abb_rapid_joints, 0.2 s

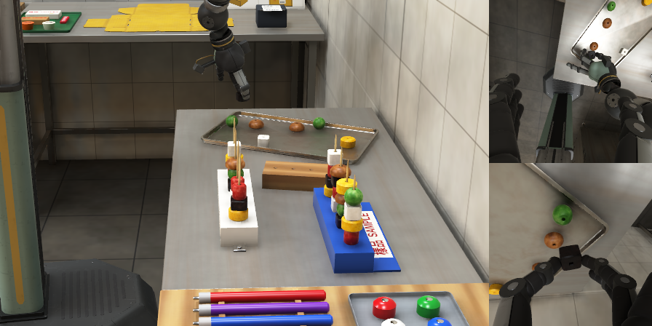R joints 78 44 -111 113 -45 -33 49, 505 -144 97, 36 17 -92, -16 98 12, 25, tips 0 -21 144, 23 103 128, 0 22 147, -23 33 147. L joints 127 1 -110 92 -70 36 -89, 483 -54 404, 0 0 -100, 0 -100 0, 126, tips 0 76 145, 23 -74 147, 0 -74 147, -23 -74 147. Torso joints 849. Base. Camera 111 -2166 717, 18 91 -37, 98 -19 0
T_ROB_R: MoveAbsJ [78.5,44.1,-110.8,113.1,-45.4,-32.8,49.3], vmax, fine, tool0;
T_ROB_R: g_MoveTo 25.1;
T_ROB_R: Set_thumb [0.0,-21.2,144.2];
T_ROB_R: Set_index [23.0,103.1,128.2];
T_ROB_R: Set_middle [0.0,21.6,146.7];
T_ROB_R: Set_ring [-23.0,32.9,146.8];
T_ROB_L: MoveAbsJ [126.6,1.0,-109.6,92.2,-69.7,35.8,-88.7], vmax, fine, tool0;
T_ROB_L: g_MoveTo 126.1;
T_ROB_L: Set_thumb [0.0,75.7,144.9];
T_ROB_L: Set_index [23.0,-74.0,146.6];
T_ROB_L: Set_middle [0.0,-74.0,146.6];
T_ROB_L: Set_ring [-23.0,-74.0,146.6];
Set_torso [848.8];
Set_base [0.0,0.0,0.0];

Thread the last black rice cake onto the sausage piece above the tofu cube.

T_ROB_R: MoveAbsJ [81.7,53.0,-112.0,118.3,-45.4,-30.9,47.1], vmax, fine, tool0;
T_ROB_R: g_MoveTo 10.4;
T_ROB_R: Set_thumb [0.0,-17.5,143.2];
T_ROB_R: Set_index [23.0,103.2,128.1];
T_ROB_R: Set_middle [0.0,16.1,145.2];
T_ROB_R: Set_ring [-23.0,33.2,146.7];
Set_base [-0.1,0.0,0.0];
